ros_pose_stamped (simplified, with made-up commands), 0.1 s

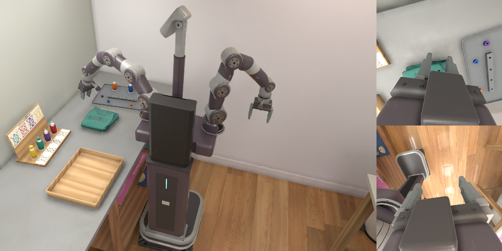R 169 -426 280, 0 0 -100, 0 -100 0, 94. L 236 702 136, 9 28 -95, 92 -39 -3, 37. Base. Camera -1285 -294 1316, 76 14 -63, 24 -97 7
right_pose: {position: {x: 0.1690, y: -0.4262, z: 0.2800}, orientation: {x: 1.000, y: 0.000, z: 0.000, w: 0.000}}
right_gripper: {position: 0.0940}
left_pose: {position: {x: 0.2359, y: 0.7018, z: 0.1363}, orientation: {x: -0.827, y: -0.542, z: -0.117, w: 0.095}}
left_gripper: {position: 0.0368}
base: {forward: 0.0000, left: 0.0000, turn_left: 0.000}

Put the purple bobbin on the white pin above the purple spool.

right_pose: {position: {x: 0.1692, y: -0.4261, z: 0.2800}, orientation: {x: 1.000, y: 0.000, z: -0.001, w: 0.000}}
left_pose: {position: {x: 0.2905, y: 0.6987, z: 0.1322}, orientation: {x: -0.845, y: -0.515, z: -0.122, w: 0.081}}
base: {forward: 0.0000, left: 0.0001, turn_left: 0.000}
